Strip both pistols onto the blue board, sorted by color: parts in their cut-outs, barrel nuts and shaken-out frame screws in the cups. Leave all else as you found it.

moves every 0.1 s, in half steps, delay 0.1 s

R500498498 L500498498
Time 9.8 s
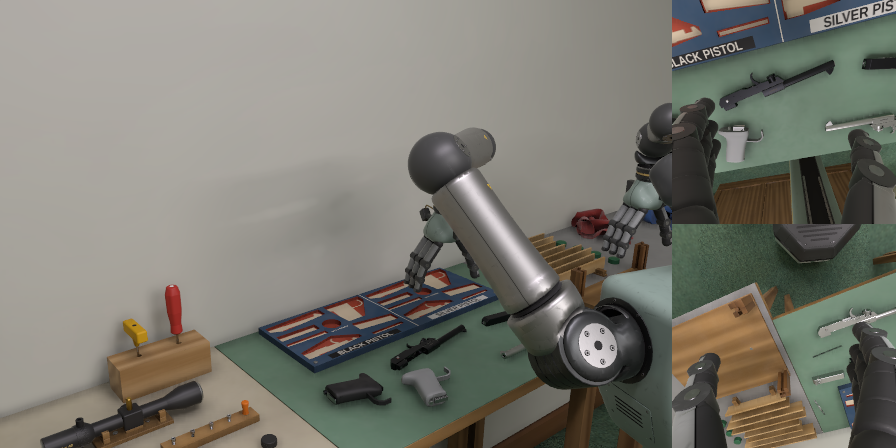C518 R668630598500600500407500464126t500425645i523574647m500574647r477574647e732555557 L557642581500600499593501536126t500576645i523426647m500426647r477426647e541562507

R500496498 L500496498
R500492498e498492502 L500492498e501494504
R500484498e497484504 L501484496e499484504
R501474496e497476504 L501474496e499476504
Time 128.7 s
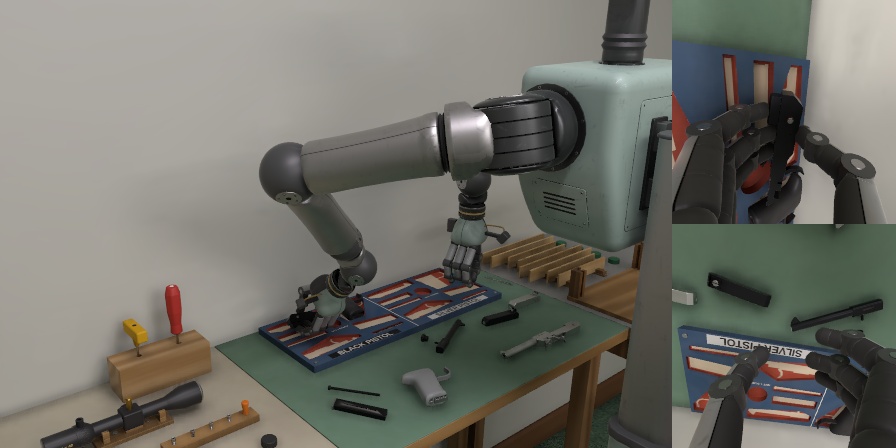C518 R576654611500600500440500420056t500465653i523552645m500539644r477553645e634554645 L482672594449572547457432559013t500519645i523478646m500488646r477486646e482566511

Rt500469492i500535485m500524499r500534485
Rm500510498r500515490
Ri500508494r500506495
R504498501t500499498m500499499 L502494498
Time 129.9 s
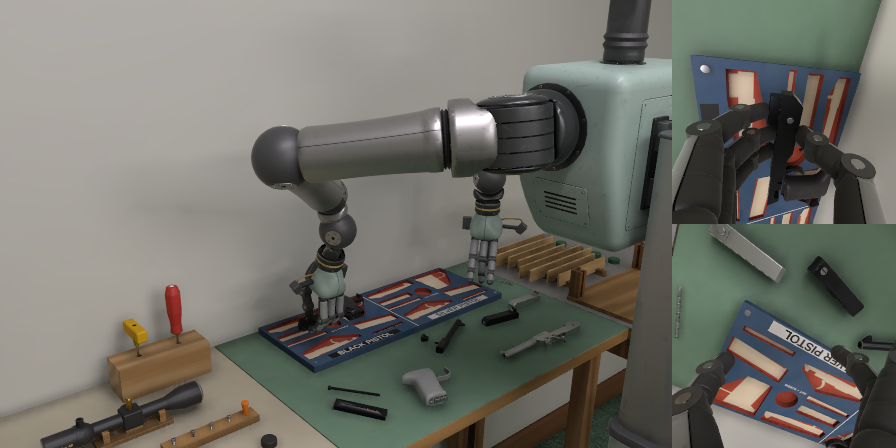C518 R593661641500600499476499403095t500441645i523603629m500553647r477602629e653550648 L489667579483597517437476573013t500519645i523478646m500488646r477486646e480559505

R565522621500452500500t500507499m500488494e536494499 L515540466475496473500t500475488
R562524613500454500500t500508499m500489490e520502499 L506524487
R552534592502460500500t500508499m500489486e502512500 L503510494
R542546566502470500500t500509498m500490489e490522499
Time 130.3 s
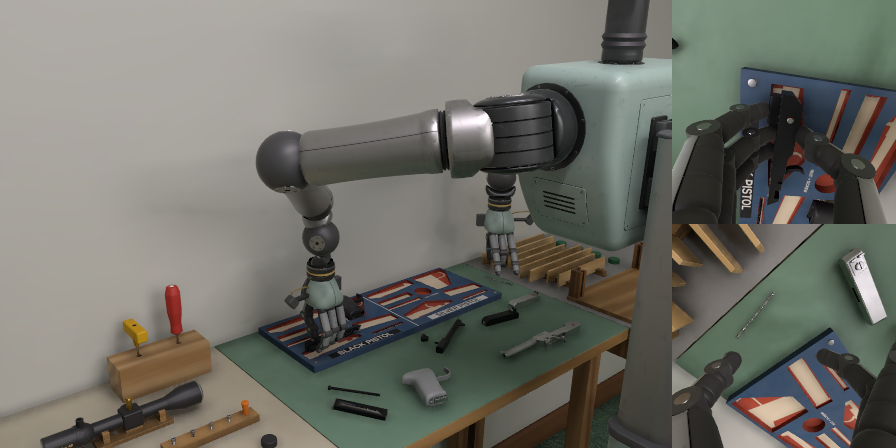C518 R606667667500600499511499401072t500448645i523603629m500538640r477602629e663550648 L491674573499600502433498574013t500519645i523478646m500488646r477486646e481561510

R522554535502484500500t500509495m500490493e478534499 L503500496
R506556513t500510491m500490497e476542497
R500544500t500510488m500494499
R501526496t500510488m500495500
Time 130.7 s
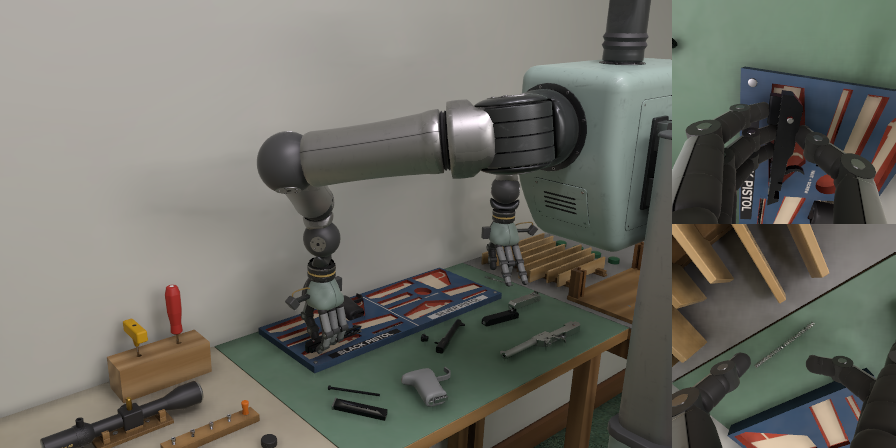C518 R610679675500600500521500402049t500459639i523603629m500526631r477602629e660556648 L492675573498600502433498574013t500519645i523478646m500488646r477486646e482562510

R501510496t500510492
Rt500508496m500498500
Rt500507499 L500496498
Rt500506500
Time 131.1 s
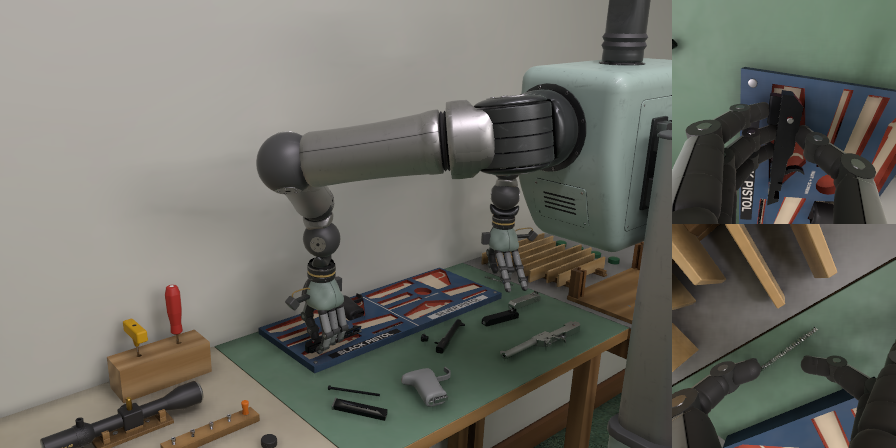C518 R610681674500600500521500402035t500470629i523603629m500523631r477602629e659559648 L492675572498600502433498574013t500519645i523478646m500488646r477486646e481562510

hold
hold
hold
L500496498
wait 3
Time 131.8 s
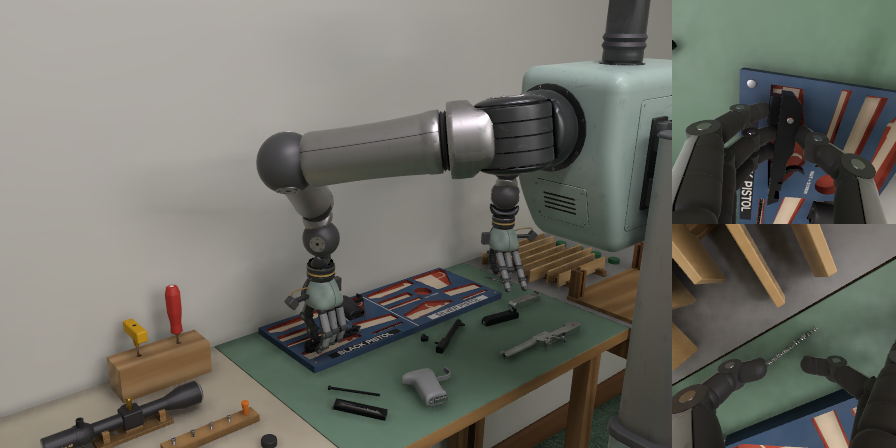C518 R610681674500600500521500402030t500475629i523603629m500523631r477602629e659559648 L491674573498600502433498574013t500519645i523478646m500488646r477486646e481562510

hold
L500500500
L500502500
L502504498
L502506498
L502506498
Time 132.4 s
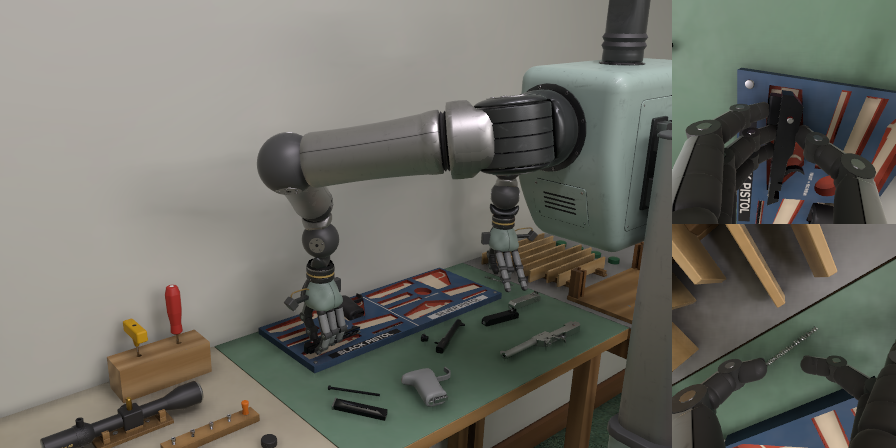C518 R610681674500600500521500402030t500475629i523603629m500523631r477602629e659559648 L491675573498600502433498574013t500519645i523478646m500488646r477486646e482562511

L500506498
L500504498
L500496498
hold
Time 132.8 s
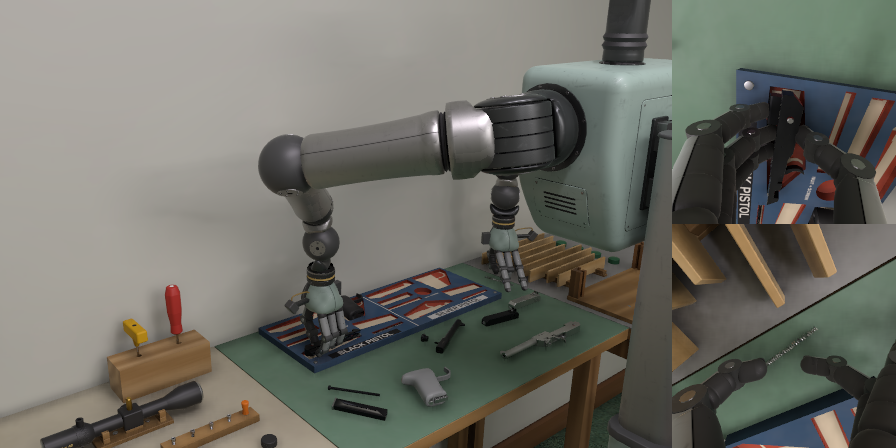C518 R610681674500600500521500402030t500475629i523603629m500523631r477602629e659558648 L491677573498600501433498574013t500519645i523479646m500488646r477486646e482563511

hold
hold
hold
hold
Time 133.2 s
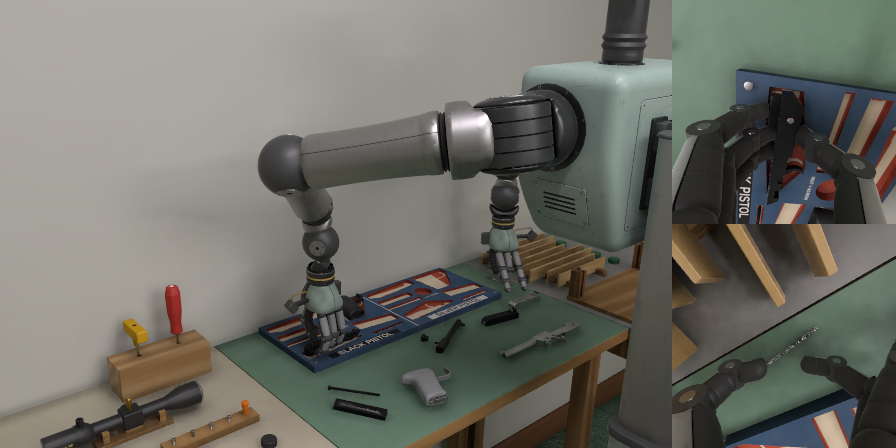C518 R610681674500600500521500402030t500475629i523603629m500523631r477602629e659559648 L491677573498600502433498574013t500519645i523479646m500488646r477486646e482563511

L502496500500498500500t500479492i500519494m500511496r500508497
Lt500492497i500507498m500504498r500503499
L502496498500498500500t500501500i500499500m500499500r500499500
L501494496
L500492498m500499500r500499500
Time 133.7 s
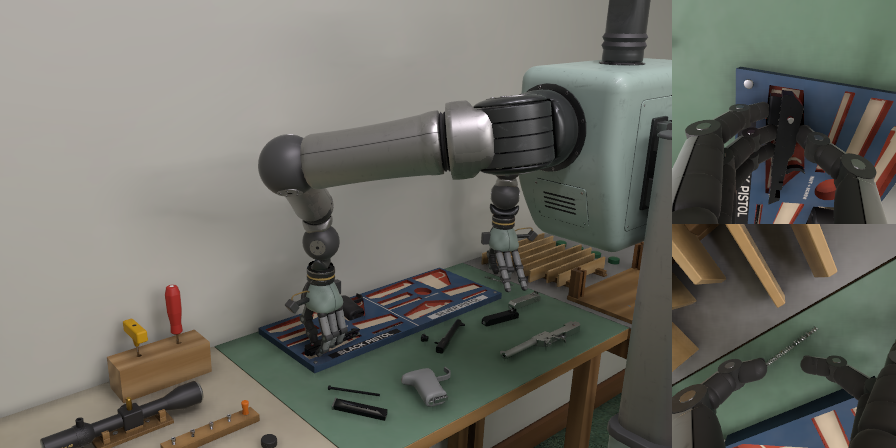C518 R610681674500600500521500402030t500475629i523603629m500523631r477602629e659559648 L491677573498600501432498573016t500520645i523478647m500487646r477486646e482563511

L500490498t500500499i500500499r500499500
L502484498t500502500i500498500m500498500r500497500
L502476498t500504500i500496500m500492500r500493500
L502464498t500504500m500491500r500493500
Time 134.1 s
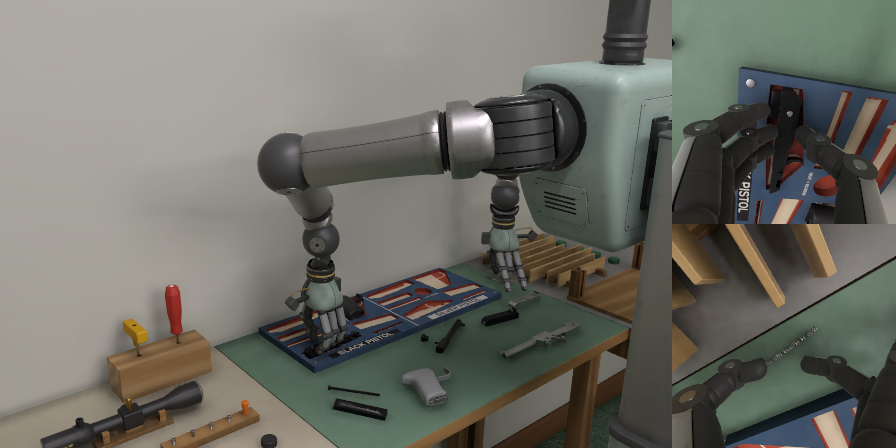C518 R610681674500600500521500402030t500475629i523603629m500523631r477602629e659559648 L491674573498600501432498573017t500521645i523477646m500486646r477484646e482562511

L502458498i500499500
L500464498
L501478496i500502500
Li500502500
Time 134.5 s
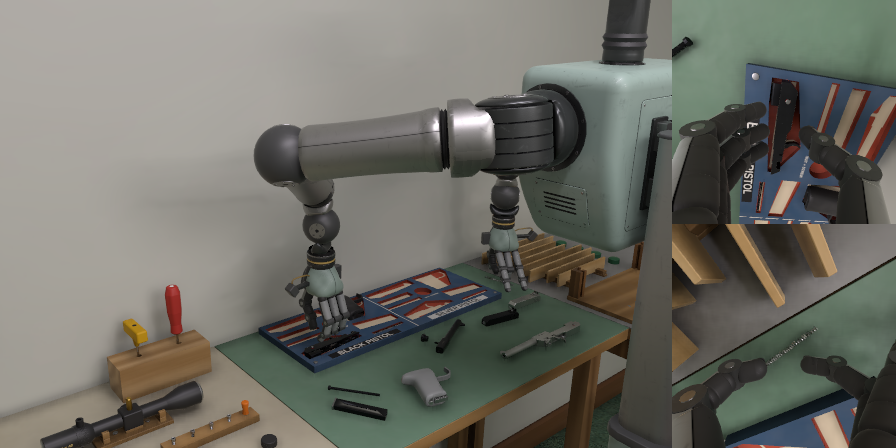C518 R610681674500600500521500402030t500475629i523603629m500523631r477602629e659559648 L491667573498600502432498573029t500524645i523474646m500478646r477477646e481558509

L502496498
hold
hold
Lt500502500i500499500m500498500r500498500
R502500500
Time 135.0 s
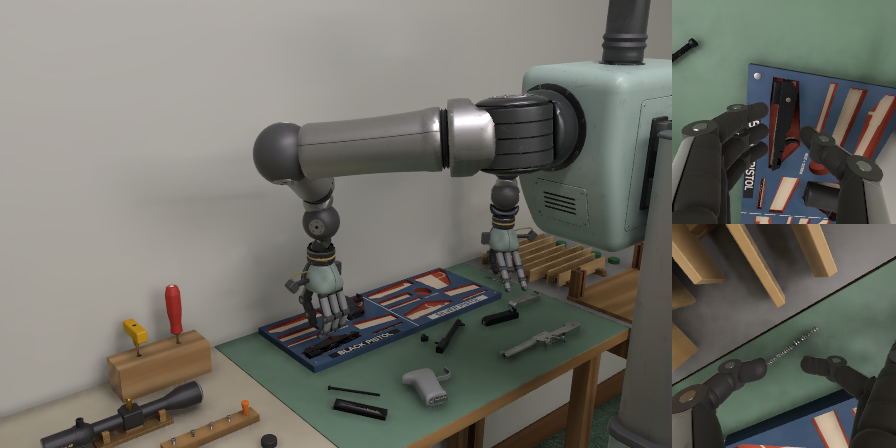C518 R610681674500600500521500402030t500475629i523603629m500523631r477602629e659559648 L491666573498600501432498573030t500525645i523476646m500477646r477477646e480558508

R504504503
R506506503
R504506503
R504506501
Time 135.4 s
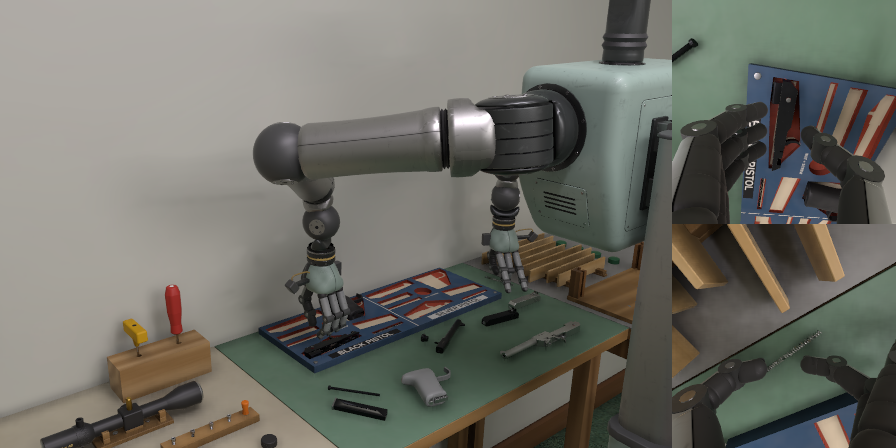C518 R611683675500600500521500402030t500475629i523603629m500523631r477602629e659559648 L491666573498600501432498573033t500526645i523475646m500475646r477475646e480558508

R502506498
R502506498
R500508498
R501508496
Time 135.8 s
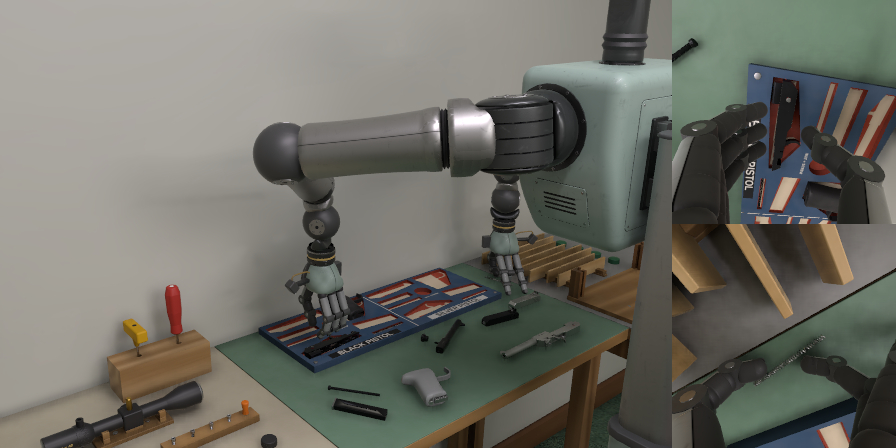C518 R611685676500600500521500402030t500475629i523603629m500523631r477602629e658560647 L491666573498600501432498573034t500527645i523475646m500475646r477475646e480558508

R500508498
R500498498t500499500m500499500
Rt500501500i500499501m500495499r500498502
Rt500503498i500495504m500492497r500494505
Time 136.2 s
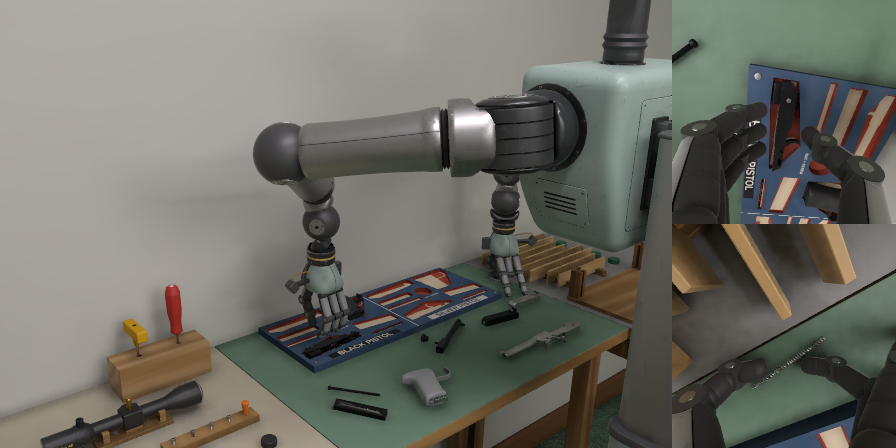C518 R611685675500600500521500402029t500475629i523603629m500522630r477602629e658561647 L491666573498600501432498573034t500527645i523475646m500475646r477475646e480558508

Rt500506497i500492507m500491496
Rt500506498r500494505
Ri500494505r500494505
Rt500499502i500497502m500506504r500499501
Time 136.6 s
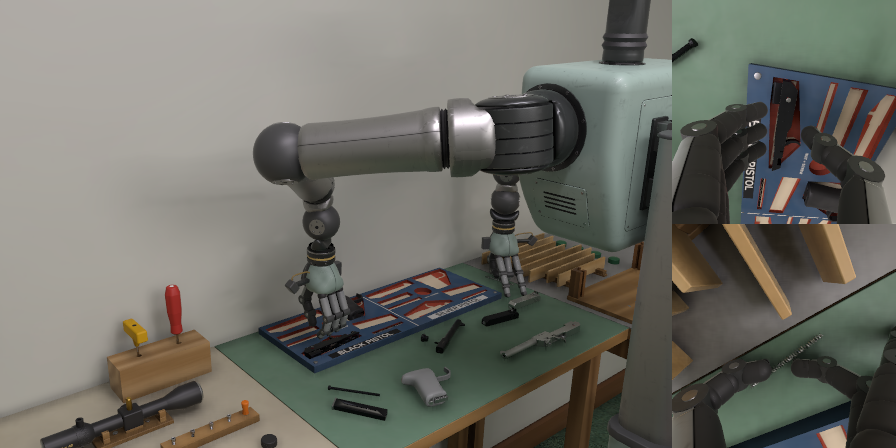C518 R611685675500600500521500402016t500480627i523598633m500513627r477598633e658561647 L491666573498600501432498573034t500527645i523475646m500475646r477475646e480558509

R502500500t500495502i500507493m500509504r500504497
R502502500i500506494r500504497
Ri500507493m500505501r500506495
Ri500506494r500503497
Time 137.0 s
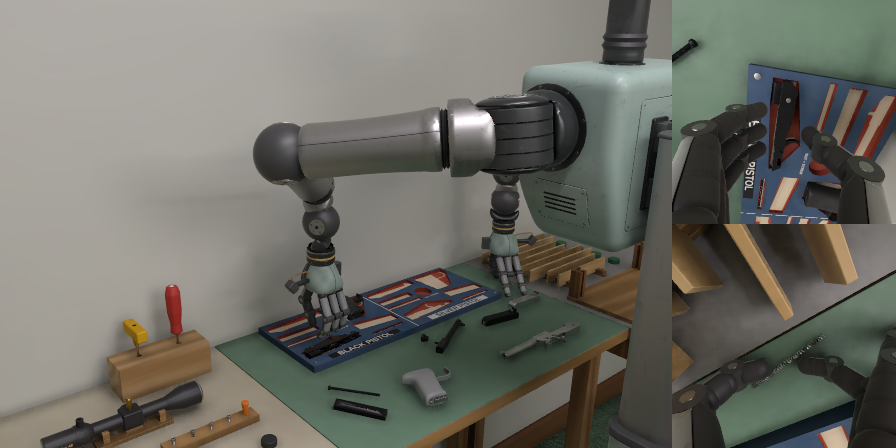C518 R611685676500600500521500402026t500477629i523599632m500521630r477601630e658561647 L491666573498600501432498573034t500527645i523475646m500475646r477475646e480558509

R502498498500500500500i500506494m500502500r500501499
R502492498i500506494
R500484498i500504496
R500468498i500502498
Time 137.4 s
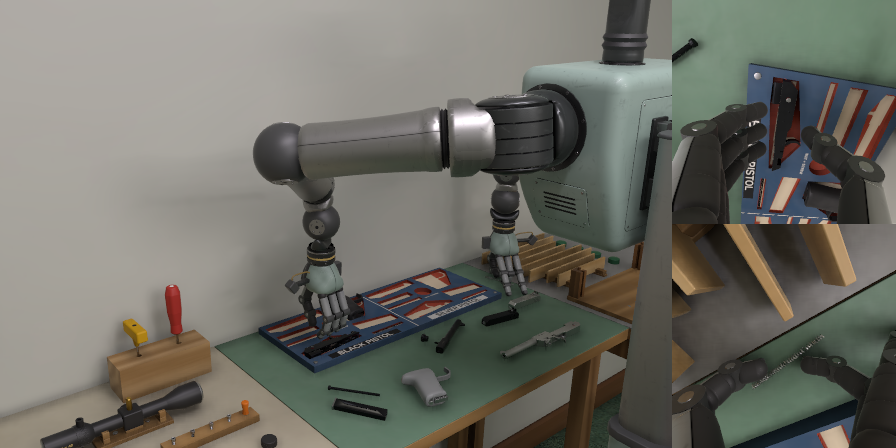C518 R611685676500600500521499402029t500476629i523601631m500523630r477603629e658561647 L491666573498600501432498573034t500527645i523475646m500475646r477475646e480558508

R500454498
R500448498
R502446498
R502448498
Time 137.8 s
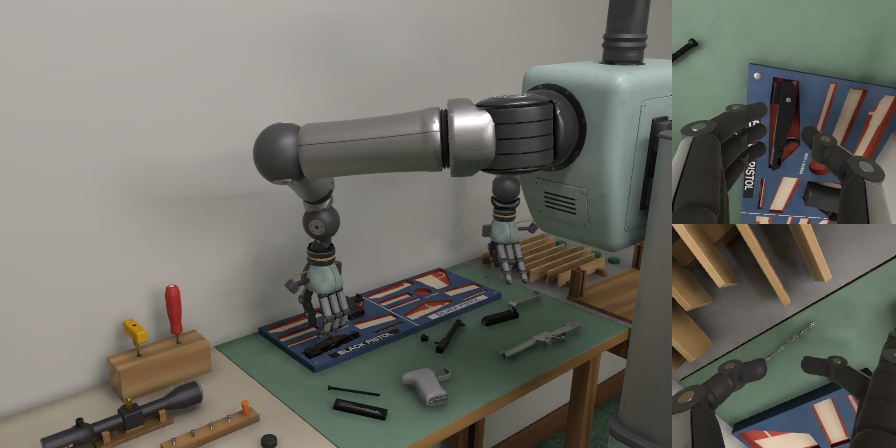C518 R611675676500600500521500402030t500476629i523600632m500523630r477603629e661556648 L491666573498600501432498573034t500527645i523475646m500475646r477475646e480558508

R500452498i500502498
R500464498
R500476498
R500488498
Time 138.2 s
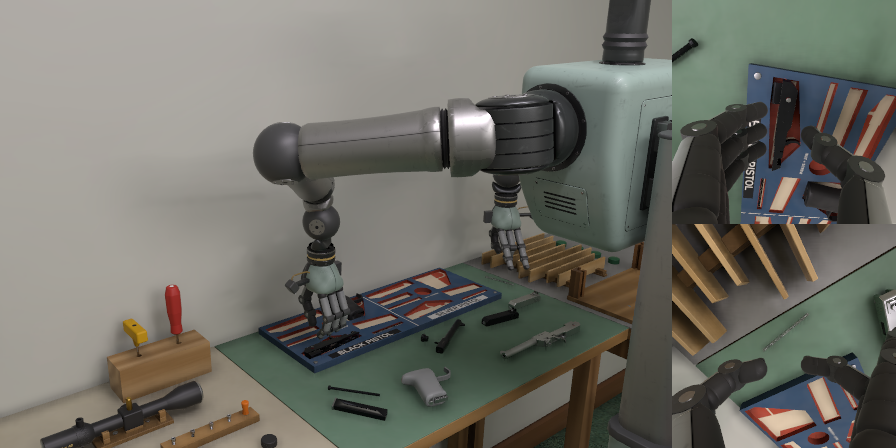C518 R611666676500600500521500402030t500476629i523599633m500523630r477603629e665551648 L491666573498600501432498573034t500527645i523475646m500475646r477475646e480558508

R500494498
Ri500503498
hold
Ri500504496
